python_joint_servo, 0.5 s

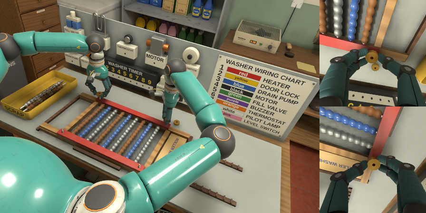R joints 111 61 -66 86 -84 100 -151, 570 -191 83, -1 0 -100, 93 37 -1, 18, tips 0 -17 145, 12 17 146, -12 19 146. L joints 123 57 -83 84 -76 90 156, 570 137 83, 1 0 -100, -21 98 0, 19, tips 0 18 145, 12 -17 146, -12 -17 146. Torso joints 386. Base. Camera -93 -379 710, 73 25 -64, 41 -91 11
right.servo_j([1.936, 1.060, -1.144, 1.493, -1.471, 1.740, -2.634])
right.gripper.move(0.018)
right.move_thumb(0.000, -0.017, 0.145)
right.move_index(0.012, 0.017, 0.146)
right.move_middle(-0.012, 0.019, 0.146)
left.servo_j([2.152, 0.987, -1.452, 1.472, -1.322, 1.564, 2.730])
left.gripper.move(0.019)
left.move_thumb(0.000, 0.018, 0.145)
left.move_index(0.012, -0.017, 0.146)
left.move_middle(-0.012, -0.017, 0.146)
torso.move(0.386)
base.move(0.000, 0.000, 0.000)

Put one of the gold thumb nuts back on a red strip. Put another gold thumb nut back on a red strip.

right.servo_j([1.921, 1.060, -1.147, 1.498, -1.479, 1.726, -2.636])
right.gripper.move(0.003)
right.move_thumb(0.000, -0.006, 0.140)
right.move_index(0.012, 0.007, 0.143)
right.move_middle(-0.012, 0.009, 0.143)
left.servo_j([2.141, 0.984, -1.456, 1.474, -1.330, 1.552, 2.731])
left.gripper.move(0.004)
left.move_thumb(0.000, 0.008, 0.141)
left.move_index(0.012, -0.009, 0.143)
left.move_middle(-0.012, -0.008, 0.143)
